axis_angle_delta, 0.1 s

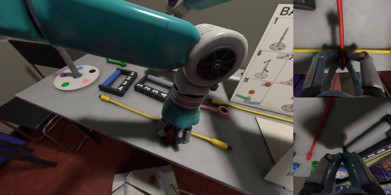R 558 -101 65, -10 37 -92, -74 60 32, 0, tips 0 -6 123, 7 0 124, 0 7 123, -7 0 124. L 262 -100 18, -9 6 -99, 22 -97 -7, 29, tips 0 22 123, 22 0 124, 0 -21 123, -21 0 123. Base. Head -8 48. Camera 155 -11 294, 66 -9 -74, -14 -99 0

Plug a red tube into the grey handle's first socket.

right gripper: 0.0; thumb: 0.0 0.6 -0.3; index: -0.6 0.0 -0.4; middle: 0.0 -0.6 -0.3; ring: 0.7 0.0 -0.4
left position: 0.0 0.0 -0.2; rotation: 0.39 0.88 0.29 0.2; gripper: 2.0; thumb: 0.0 -0.5 0.0; index: -0.5 0.0 0.0; middle: 0.0 0.6 0.0; ring: 0.6 0.0 0.0
base: 0.0 0.0 0.0
head: 0.1 0.0
